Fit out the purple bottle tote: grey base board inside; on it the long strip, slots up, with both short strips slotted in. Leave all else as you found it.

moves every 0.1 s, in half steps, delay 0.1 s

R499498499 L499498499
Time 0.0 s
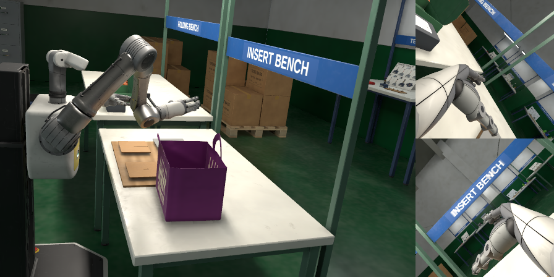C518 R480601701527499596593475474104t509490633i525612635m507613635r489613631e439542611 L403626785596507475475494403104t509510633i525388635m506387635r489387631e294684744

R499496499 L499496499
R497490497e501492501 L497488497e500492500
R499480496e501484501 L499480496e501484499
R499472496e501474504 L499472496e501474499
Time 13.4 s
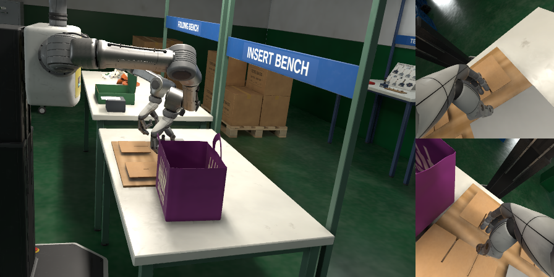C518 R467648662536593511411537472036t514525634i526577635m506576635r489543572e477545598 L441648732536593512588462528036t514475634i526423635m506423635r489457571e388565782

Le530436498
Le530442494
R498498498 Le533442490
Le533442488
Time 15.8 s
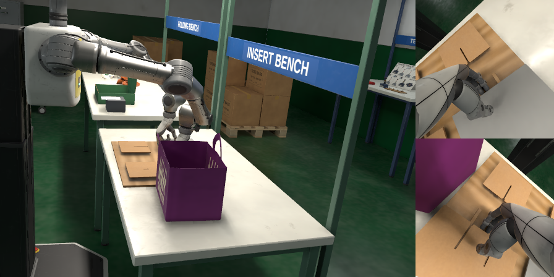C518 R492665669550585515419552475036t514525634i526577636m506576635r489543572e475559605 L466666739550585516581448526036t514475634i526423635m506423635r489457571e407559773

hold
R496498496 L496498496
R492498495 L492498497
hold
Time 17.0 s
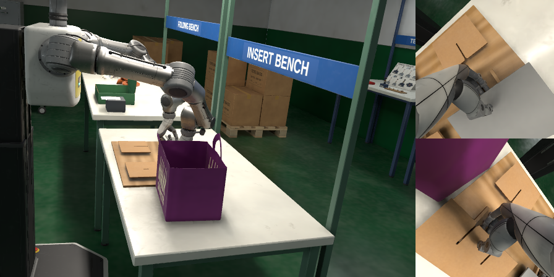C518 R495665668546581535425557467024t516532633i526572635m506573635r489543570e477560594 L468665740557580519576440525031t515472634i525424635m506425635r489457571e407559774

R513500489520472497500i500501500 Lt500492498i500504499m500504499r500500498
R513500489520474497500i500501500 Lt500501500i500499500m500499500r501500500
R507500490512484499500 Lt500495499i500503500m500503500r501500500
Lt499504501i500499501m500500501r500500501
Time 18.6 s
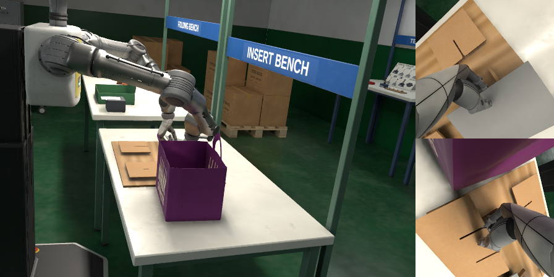C518 R498665666537573557433564461005t516538635i526560636m507559636r489543571e477564582 L469665740561577520573436525006t517462635i526438636m506440636r489457572e406558774

Rt503523491i498492497m499492495 Lt501490497i499506498m500503498r500500499
Rt502521492i498492497r500500497 Lt502481494i498509497m500505496r500500497
Rt502521492i498491497m499490495r500500497 Lt503477492i498510496m500508495
R498496498t502520492r500500497 L498496498t502479492r500500497
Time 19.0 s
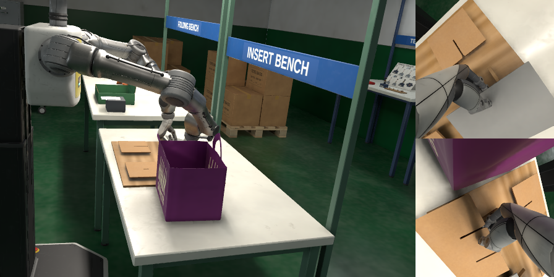C518 R498665667537573557433564462002t517541634i525558635m506559635r489543568e477564582 L469665740561577520572436525004t517461634i526440636m507442635r489457570e406558774

R496480498t502520492r500500497 L494480498502500500500t502479492r500500497e506484498
R492460495500500502500t502520492m500491495r500501497 L492462495t502480493r500500497
R492438495500500504500t502520492i499493497r500501497 L492440493500502502500t502480492r500500497
R494422498500502506500t501520493r500501497 L492424493500502506500t502481492m498509495r500499497
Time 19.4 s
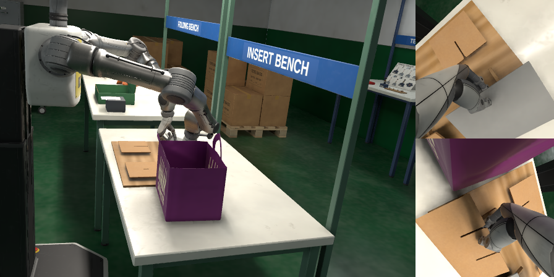C518 R498661667537573557433564462000t517541634i525557635m506558635r489544564e477561581 L469662740562576521572435524001t517459634i526442635m507442635r489457566e406555775

R496402502499502508500t501519493m499493497 L497406490497502508500t502481493r500499497
R496390502501502508500t501519493r500501498 L499394488497502508500t502481493r500499497
R498384502501504508500t501519492e503436486 L497388482497502510500t502481493i498507498
R498384500501504510500t501519492r500502499 L494390476497502512500t502481492m500507497r500499498
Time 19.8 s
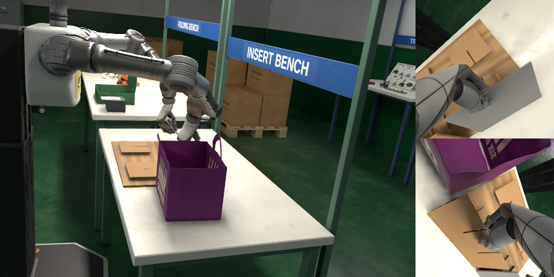C518 R497642667535575557430561463000t517542634i525557635m506557634r489545561e478550577 L468644739559579519575439524000t517458634i526443634m506443634r489455563e403545777

R498386498501504510500t501519492 L492394467497504512500t502480492m500506498
R496388494501504510500t501519492 L487398459497504514500t502480492m500505498r500498499
R495392484501504510500t501519492 L485398451497504516500t501480492e517454483
R492398471501504512500t501519493 L482402445497504518500t501480492
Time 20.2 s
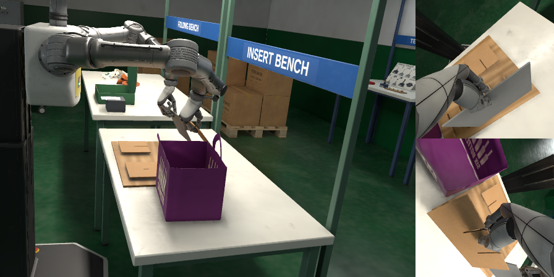C518 R496615666531577556424555466000t517542634i525557635m506557634r489547560e478534571 L465619731551585515582447523000t517458634i525443635m506444634r489454560e403531776

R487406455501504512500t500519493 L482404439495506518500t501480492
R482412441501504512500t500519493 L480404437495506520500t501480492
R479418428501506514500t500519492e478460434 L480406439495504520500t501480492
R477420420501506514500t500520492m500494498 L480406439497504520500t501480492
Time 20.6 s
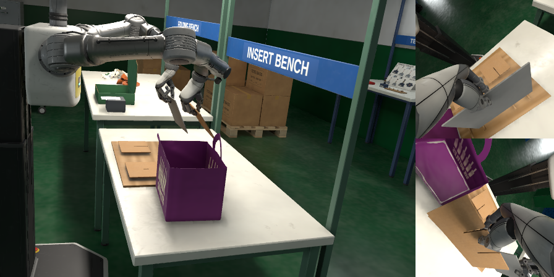C518 R493596656526579556419549469000t517542634i525557635m506557634r489547560e474524558 L461600719539591510589459521000t517458634i525443635m506444634r489453560e407524772

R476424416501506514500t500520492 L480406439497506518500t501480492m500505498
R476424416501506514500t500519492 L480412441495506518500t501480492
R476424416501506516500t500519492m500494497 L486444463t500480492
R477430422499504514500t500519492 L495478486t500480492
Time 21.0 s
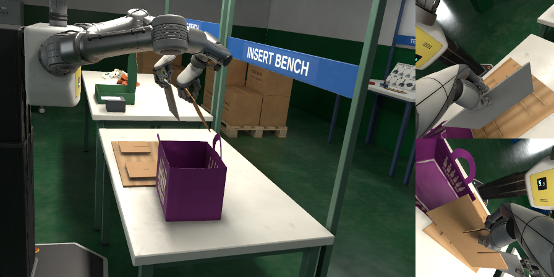C518 R489582641522580555414542473000t517542634i525557635m506557635r489547560e468519545 L457583708529595506593470519000t517458634i525443635m506444634r489453560e411518767

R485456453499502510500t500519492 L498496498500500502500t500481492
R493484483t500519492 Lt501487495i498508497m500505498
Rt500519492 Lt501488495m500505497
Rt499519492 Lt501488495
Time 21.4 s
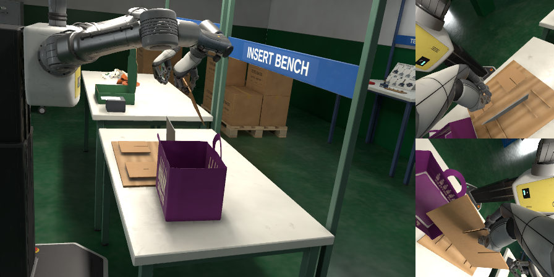C518 R485573630517582555410536475000t517542634i525557635m507557634r489547560e463517536 L456581706527596506594472519000t518451632i525443635m506447633r489453560e412518766

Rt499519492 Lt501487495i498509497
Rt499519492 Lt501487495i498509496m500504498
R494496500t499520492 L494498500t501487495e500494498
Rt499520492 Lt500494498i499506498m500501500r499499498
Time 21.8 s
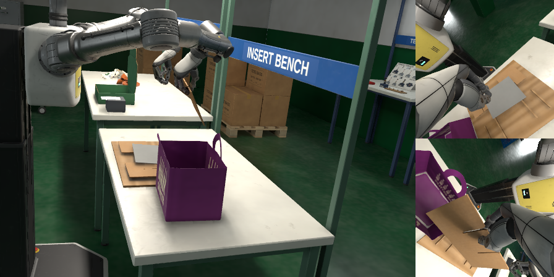C518 R485573630517582555410536475000t517542634i525557635m507557634r489547560e463517536 L456581706527596506594472519000t518451632i525443635m507447633r489453560e412517766

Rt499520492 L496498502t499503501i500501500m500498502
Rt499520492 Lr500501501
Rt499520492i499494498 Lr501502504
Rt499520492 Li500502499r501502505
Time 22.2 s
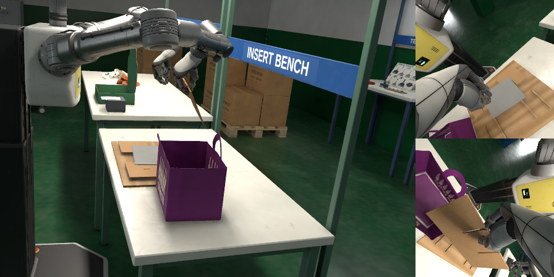C518 R485573630517582555410536475000t517542634i525557635m507557634r489547560e463516536 L456581707527596506594472519000t518454633i526442636m507445634r489453560e411517766

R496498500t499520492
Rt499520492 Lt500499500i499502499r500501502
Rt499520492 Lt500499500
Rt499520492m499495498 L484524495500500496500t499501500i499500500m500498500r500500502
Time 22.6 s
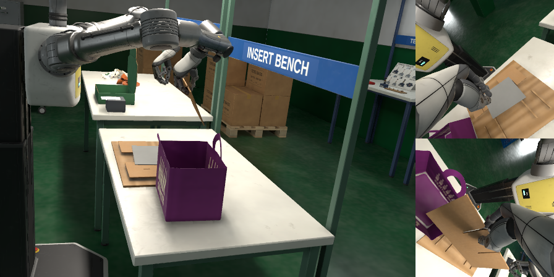C518 R485573631517582555410536475000t517542634i526558635m507557634r489547560e463516536 L456581707527596506594472519000t518454633i526443635m507445635r489455564e411517766

Rt499520492 L467566488503500492500t499507501i500494501m500492501r500501504
Rt499520492 L453594483503498488500t498513501i501489501m500488501r500501506
Rt499519492 L447600480501498488500t498513500i501488500m500487500r500501505
Rt499519492 L447600480501498488500m500491500
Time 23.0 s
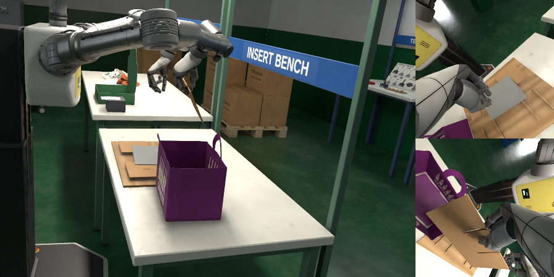C518 R485573630517582555410536475000t517542634i526558635m506557635r489547560e463516536 L451593705532594508593467519007t517461634i525437636m507438635r489456568e411521768

Rt499519492 L447598480501500488500t499504500
Rt498519492 L449598481501500488500e512542501
Rt498519492 L447600480501498490500e518548493
Rt498519492 L447598480501498490500e521556491
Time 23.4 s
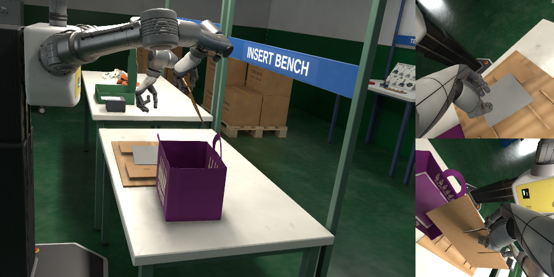C518 R485573631517582555410536475000t517542634i526558635m506557635r489547560e463517536 L441614701540591509589458519024t515470634i526430635m507429635r489457571e412530769

Rt498519492 L447598480501500490500e523560490
Rt498519492 L449598481501500488500
Rt498519492 L449600481501500488500
Rt498519492 L447600480501498488500
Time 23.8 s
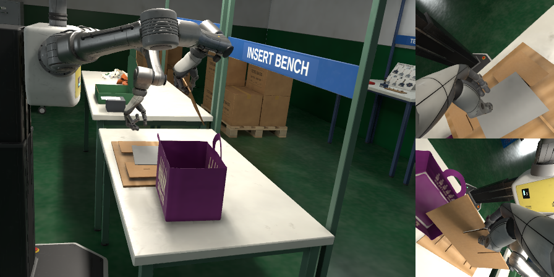C518 R485573630517582555410536475000t517542634i526558635m506557635r489547560e463516536 L429638696549587511584450519024t515470634i526430635m507429635r489457571e419547765

Rt498519492 L447598480503498488500
Rt498519492 L461572485e511570479
Rt498519492 L480532493500500496500e505530490
Rt498519492 Le502500500
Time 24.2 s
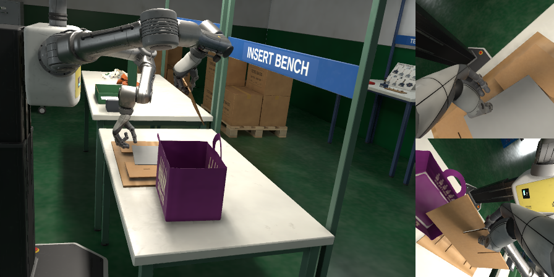C518 R485573631517582555410536475000t517542634i526558635m506557635r489547560e463516536 L421655693554583513581444519024t515470634i526429635m507429635r489457571e421560762

Rt498519492
Rt498519492
Rt498519492 L502510502500500498500
Rt497519492 L506530502502500494500
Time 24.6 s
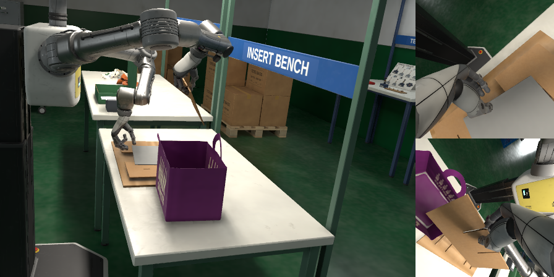C518 R485573630517582555410536475000t517542634i526558635m506557635r489547560e463516536 L421656693555583513580444519024t515470634i526429635m507429635r489457571e422560761

Rt497519492 L508542503503500492500
Rt497519492 L508544505503500490500
Rt497519492 L510538505501502492500
Rt497519492 L514526505500502494500
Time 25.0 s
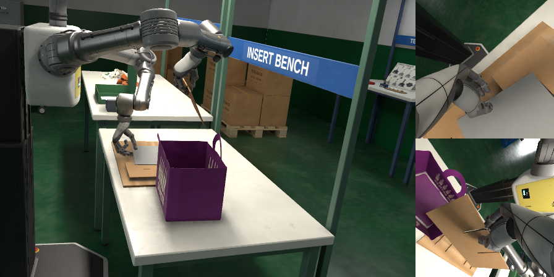C518 R485573630517582555410536475000t517542634i526558635m506557635r489547560e463517536 L423663693559580514577439519024t515470634i526429635m507429635r489457571e421567760

Rt497519492 L520512505500500496500e504498496
Rt497519492 L524504506
Rt497519492 L528504506
Rt497519492 L528504508m500496502
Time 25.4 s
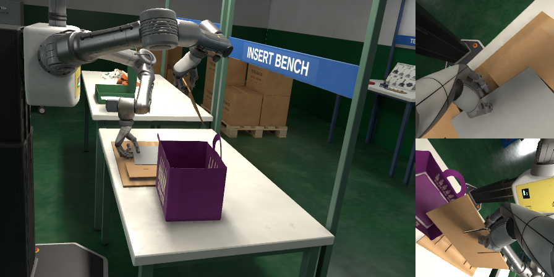C518 R485573630517582555410536475000t517542634i526558635m506557635r489547560e463517536 L426667694561578514576438518022t515470634i526430635m506432634r489457571e421567760

Rt497519492 L522502507m501495502
Rt497519492 Lm501494502
Rt497520492m500495498 Lm501494502
Rt497520492 Lm500494502
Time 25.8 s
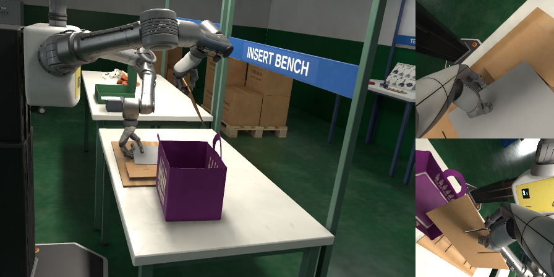C518 R485573630517582555410536475000t517542634i526558635m506557635r489547560e463517536 L430667695561578514576438518023t515470634i526430635m507432634r489457571e421566760

Rt497519492 Lm500493502
Rt496519492 L502502502
Rt496519492 L504498502t500499500m500494502
Rt496519492 L504496502t501496500i500504500m500501501
Rt496519492 Lt501495500i500505500m500504500
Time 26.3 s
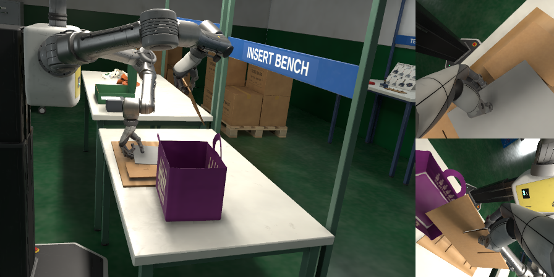C518 R485573630517582555410536475000t517542634i526558635m507557635r489547560e463517536 L431666695561578514576438518022t515468634i526430635m507429636r489457571e421566760

Rt496519492 Lt501495500i499500500m500506500
Rt496519492 Lt501496500m500506500
Rt496519492 Lt501496500i500497500m500505500
Rt496519492 Lt501496500m500506500
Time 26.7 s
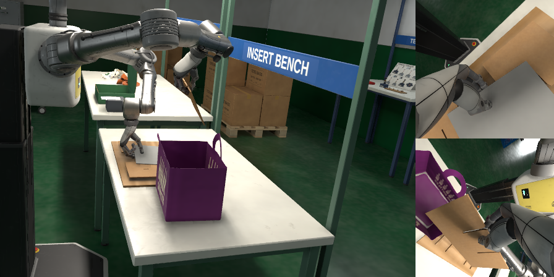C518 R485573631517582555410536475000t517542634i526558635m507557635r489547560e463517536 L431666695561578514576437518014t516463634i525430635m507436636r489457571e422566760

Rt496519492 Lt501496500m500501499
Rt496520492 Lt500496498i500503499m500503498
Rt496520492 Lt501489496i499507498m499507496r500500497
Rt496519492 Lt501483493i498510497m499511495
Rt496519492 L496490500t501483494m499511495r500500497
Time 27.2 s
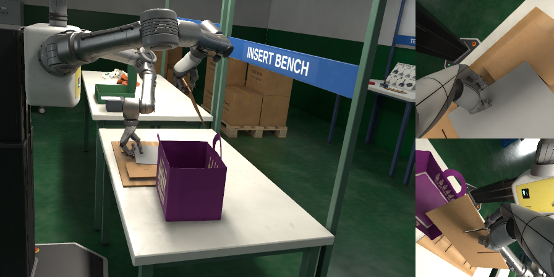C518 R485573630517582555410536475000t517542634i526558635m507557635r489547560e463517536 L431666695561578514576437518008t517460634i525433634m507438635r489457570e422566760

Rt496519492 L496476500t501484494i499506499r500500497
Rt496520492 L496464500t501484494r500500497
Rt496520492 L496458500t501484494r500500497e504466504
Rt496519492 L498448500500500504500t500485495m500511495r500499497
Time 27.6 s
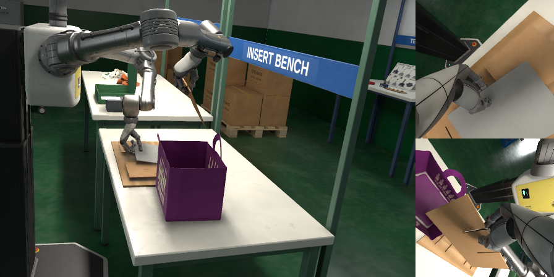C518 R485573630517582555410536475000t517542634i526558635m507557635r489547560e463517536 L431662695562578514575437518004t517457633i525436634m506439635r489456566e421563761

Rt496519492 L506432500500500506500t500486495r500499497
Rt495519492 L510420503499500508500t500487495i500503499m499512495r500499497
Rt495520492 L512414505497500508500t499487495e491426515
Rt495520492 L514412505497500508500t499487495i500503499r500499498
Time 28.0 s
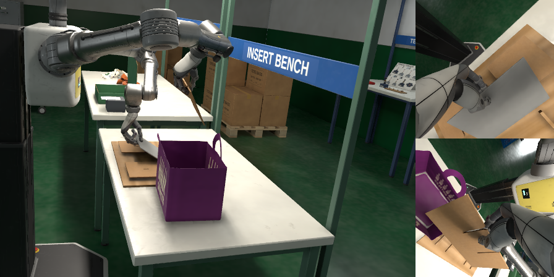C518 R485573630517582555410536475000t517542634i526558635m507557635r489547560e463516536 L432647696558580514578441518000t518455633i525438634m506441634r489455562e421548764

Rt495520492 L516412505497500508500t499486495m500508496
Rt495520492 L520414507497500510500t499486495i500504499r499498499
Rt495520492 L521414509497500510500t499485494m500506497
Rt495520492 L525416512499502512500t499485494
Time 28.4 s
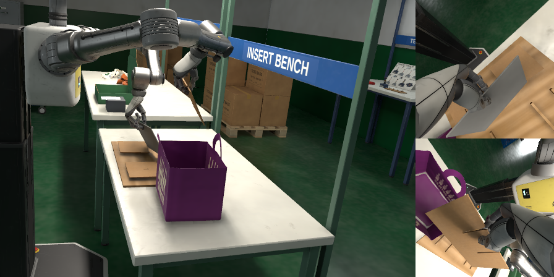C518 R485573630517582555410536475000t517542634i526558635m507557635r489547560e463516536 L436628697552584512582446519000t518456633i525438634m507443634r489454560e416535767

Rt495520492 L529416514499502512500t498485494
Rt495520492 L533416516497500512500t498485494
Rt495520492 L535418518497500512500t498485494e482456503
Rt495520492m500496498 L537420519497500514500t498486494e488462499
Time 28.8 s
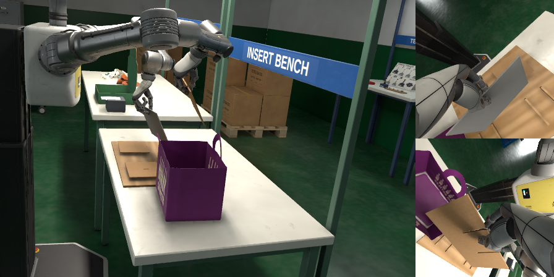C518 R485573630517582555410536475000t517542634i526558635m507557635r489547560e463516536 L442611700545589509587454519000t518456633i525438634m507443634r488453560e411525769

Rt495520492 L537420519497500514500t498486494
Rt495519492m500495498 L539420519497502514500t498486494
Rt495519492 L539420519499502514500t497486494
Rt495519492 L539420519499500514500t497486494
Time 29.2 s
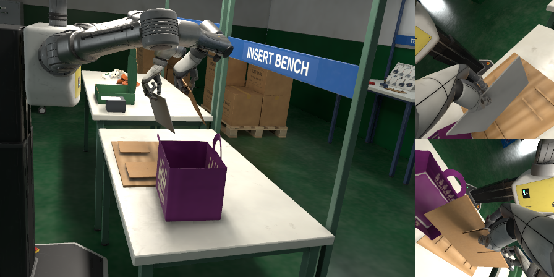C518 R485573631517582555410536475000t517543634i526558635m507558635r489547560e463516536 L448597703536593507591463519000t518456633i525438634m507443634r488453560e410521769

Rt495519492 L537420519499500512500t497486494m500506498
Rt495519492 L527440514499500510500t497486494
Rt495519492 L512472507t497486494
Rt495519492 Lt497485494m499508497
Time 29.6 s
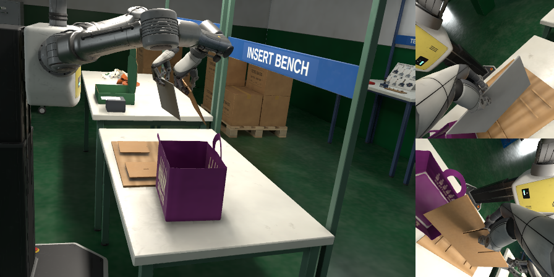C518 R485573631517582555410536475000t517543634i526558635m507558635r489547560e463516536 L456581707527596505594472519000t518455633i525438634m507442634r488453560e411516767

Rt495519492 Lt496485494
Rt495519492 Lt496485494
Rt495519492 L498498500t496485494
Rt495519492 Lt496485494
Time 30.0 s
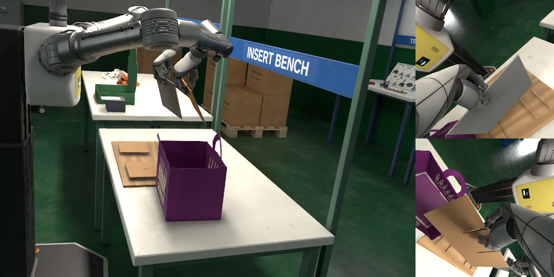C518 R485573631517582555410536475000t517543634i526558635m507558635r489547560e463516536 L456581707527596505594473519000t518456633i525438634m507443635r488453560e411516766

Rt495519492 L500500502t496485494
Rt494519492 Lt496485494
Rt494519492 Lt496485494
Rt494519492 Lt495485494
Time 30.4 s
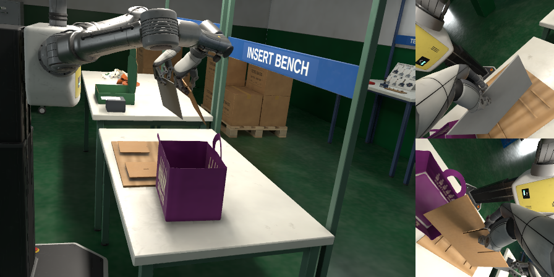C518 R485573631517582555410536475000t517543634i526558635m507558635r489547560e463516536 L456581708527596505594473519000t518456633i525438634m507443635r488453560e411516766

Rt494519492i498494498 Lt495485494
Rt494519492 Lt495485494 B500499500
Rt495519492m499494498 Lt495485494 B501490501
Rt494519492i499493498 Lt495485494 B503476503
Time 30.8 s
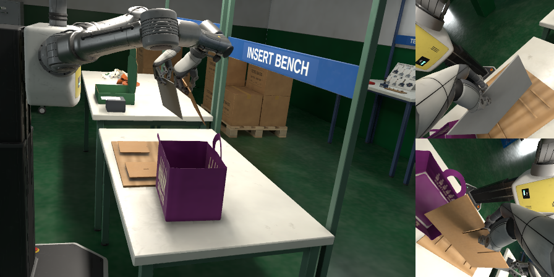C518 R485573630517582555410536475000t517543634i525558635m507558635r489547560e463516535 L457581707527596505594473519000t518456633i525438634m507443635r488453560e412516765

Rt494519492 L501496492t495485494 B505461505
Rt494519492 Lt494485494 B507450505
Rt494520492i498493497m499493497 Lt494485494 B507445505
Rt494520492 Lt494485494 B507446506
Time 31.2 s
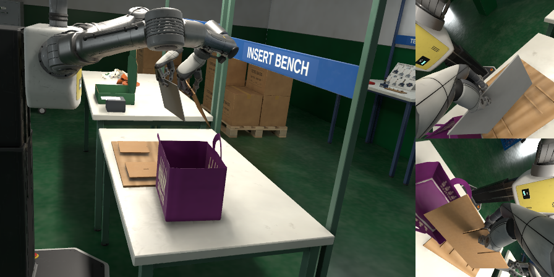C518 R490573619517582555411536474000t517543634i526558636m507558635r489547560e469517524 L461581696527596506594473521000t518456633i525438634m507443635r488453560e416516753

Rt494520492 Lt494485494 B506454505
Rt494520491 Lt494485494 B504467504
Rt494520491 Lt494485494 B502483502
Rt494520492 Lt494485494
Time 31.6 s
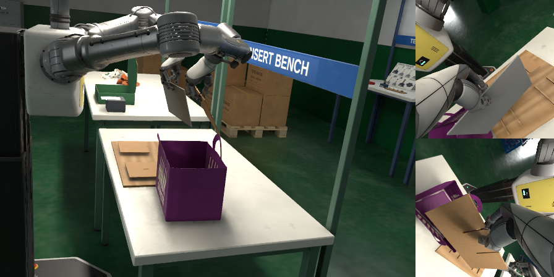C518 R499573600516582556411536472000t517543634i526558635m506558635r489547560e479516507 L468581677526596507594473522000t518456633i525438634m507443635r488453560e420516735

Rt494519492 Lt493485494
Rt494519492 Lt493485494
Rt494519492 Lt493485494
Rt494519492 Lt493485494
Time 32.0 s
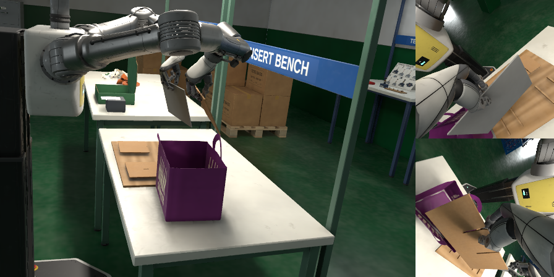C518 R498573602516582555411536472000t517543634i526558635m506558635r489547560e479516507 L467581678527596506594473522000t518456633i525438634m507443635r488453560e421516735

Rt494519492 Lt493485494m500507497
Rt494519492 Lt493485494
Rt494519492 Lt493485494m499507497
Rt494519492 Lt493485494
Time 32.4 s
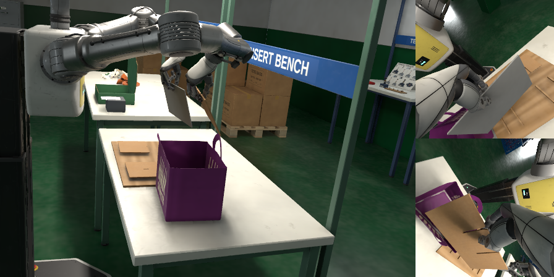C518 R498573601516582555411536472000t517543634i526558635m506558635r489547560e479516506 L468581677527596506594473522000t518456633i525438634m507443635r488453560e421516735

Rt494519492 Lt493485494
R501498486t494519492 L501498486t493485494
R513500451500504500500t494519492 L509498451500504498500t493485494
R522500416500506500500t494519492 L516498415500508496500t493485494
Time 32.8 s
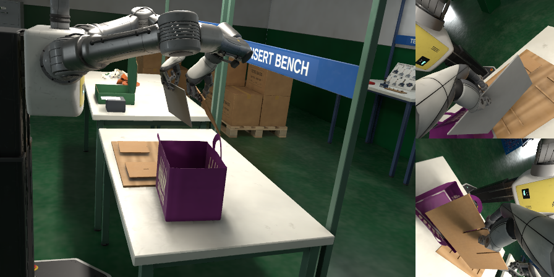C518 R499573600516582555411536472000t517543634i526558635m506558635r489547560e477517503 L468581676527596506594473522000t518456633i525438634m506443635r488453560e424516733

R526500398500508502500t494519492 L520498397502508496500t493485494
R528500396498508502500t494519492 L520498395502508496500t493485494
R527500402498506500500t494519492 L520498399500508496500t493485494
R527500404498506500500t494519492e466500459 L519498403499508494500t493485494
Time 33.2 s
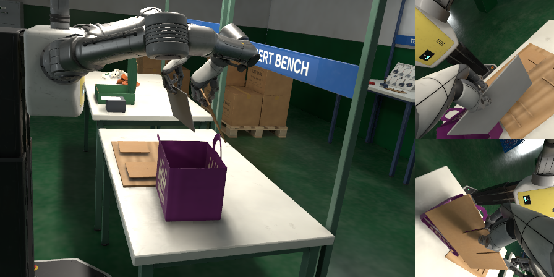C518 R504573581518582554409535477000t517543634i526558635m506558635r489547560e471518493 L472581658529596506594470516000t518456633i525438634m506443635r488453560e434516723

R525498406496508500500t494519492 L519498405499508494500t493485494e554494421
R525498404496508502500t494519492 L519498403499508494500t493485494
R527500404498508502500t494519492 L519498401500508496500t493485494
R527500404498508500500t494519492 L519498403500508496500t493485494
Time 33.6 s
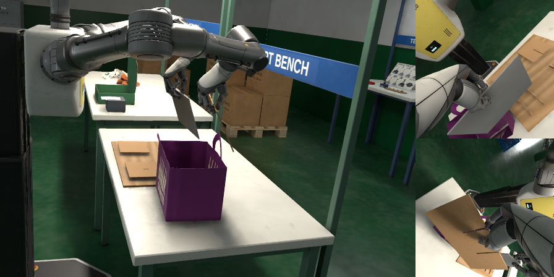C518 R511573558520583552408534481000t517543634i526558635m506558635r489547560e461518482 L478581634533594504594467510000t518456633i525438634m506443635r488453560e448515701

R527500404496506500500t494519492 L519498403499510494500t493485494
R525498406496506500500t494519492 L519498405499510494500t493485494
R525498406498508500500t494519492 L519498405499508494500t493485494
R527498404498508500500t494519492 L519498403501508494500t493485494
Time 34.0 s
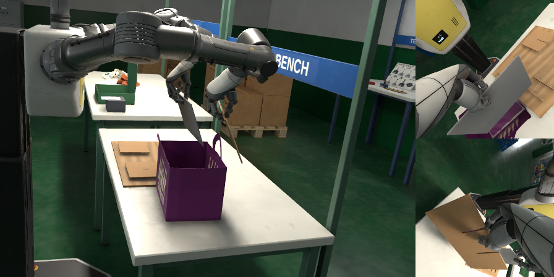C518 R517574537522583551407533486000t517543634i526558635m506558635r489547560e456520477 L483581613535594503594465504000t518456633i525438634m506443635r488453560e456516682

R527500404496508502500t494519492e496500498 L519496403501508494500t493485494
R524500418t494519492 L516498415499508494500t493485494
R512498455498504500500t494519492 L509498453t493485494
Rt493519492 Lt493485494
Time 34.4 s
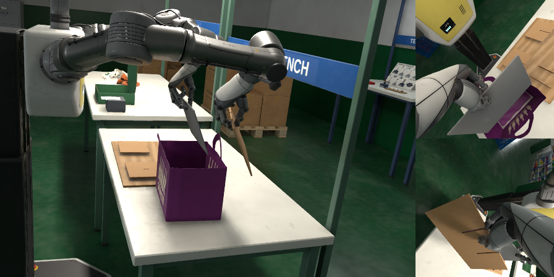C518 R523574519523584549406532489000t517543634i526558635m506558635r489547560e454520476 L487581595537593502593463500000t518456633i525438634m506443635r488453560e458516667

R497494506t493519492 Lt493485494
Rt493519492 Lt493485494
R498498502498500498500t493519492 Lt493485494
Rt493519492m500493497 L498498498t493485494
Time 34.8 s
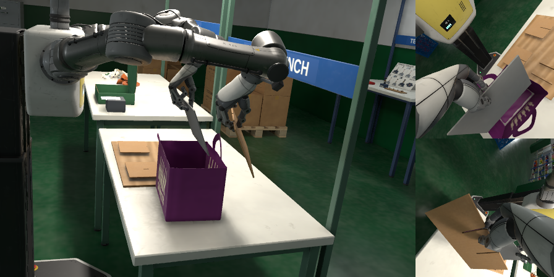C518 R523574518524584548406532490000t517543634i526558635m506558635r489547560e454520476 L487581594538592501592462499000t518456633i525438634m506443635r488453560e458516666

Rt493519493 Lt493485494
Rt493519492 Lt493485494
Rt493519492 Lt493485494
R497496508500500500500t493519492 L495496506t493485494
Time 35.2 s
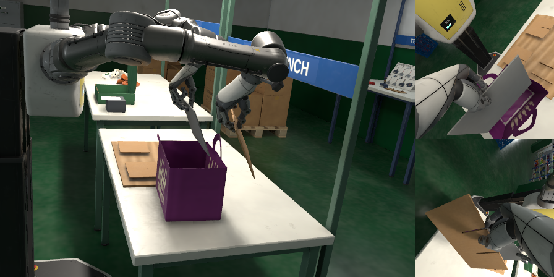C518 R524574517524584548406533490000t517543634i526558635m507558635r489547560e454520476 L487581593538592501592462499000t518456633i525438634m506443635r488453560e458516666

R497496508t493519492 L495496506t493485494
Rt493519492 Lt493485494
Rt493519492 Lt493485494
Rt493519492 L496498502t493485494
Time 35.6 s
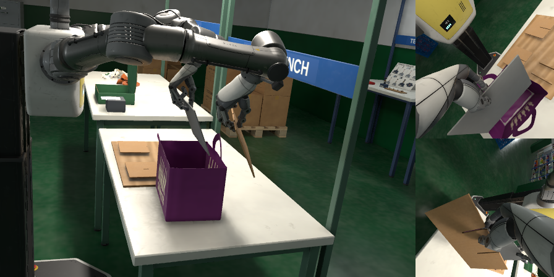C518 R524574518524584548406533490000t517543634i526558635m507558635r489547560e454520476 L487581594538592501592462499000t518456633i525438634m506443635r488453560e458516666

Rt493519492 Lt493485494
Rt493519492 L500516504t493485494
Rt493519493 L506554505t493485494
Rt493519493 L510584505t493485494
Rt493519492 L512594505502500498500t493485494
